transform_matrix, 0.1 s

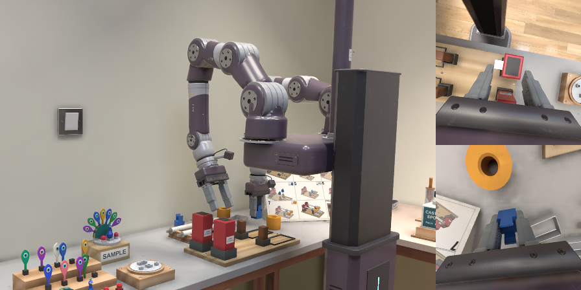R 438 -232 48, 1 0 -100, 3 100 0, 29. L 241 163 169, -49 0 -87, 0 100 0, 53. Base. Camera -815 1225 509, 71 -70 -10, -70 -71 2
right matrix: -0.999 0.035 0.010 0.438 0.035 0.999 -0.001 -0.232 -0.010 0.000 -1.000 0.048; gripper: 0.029
left matrix: -0.872 -0.002 -0.489 0.241 -0.003 1.000 0.000 0.163 0.489 0.001 -0.872 0.169; gripper: 0.053
base: 0.000 0.000 0.000

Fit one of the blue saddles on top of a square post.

right matrix: -1.000 0.026 0.009 0.421 0.026 1.000 0.000 -0.201 -0.009 0.000 -1.000 0.083; gripper: 0.000
left matrix: -0.873 -0.003 -0.488 0.240 -0.003 1.000 0.000 0.163 0.488 0.001 -0.873 0.169
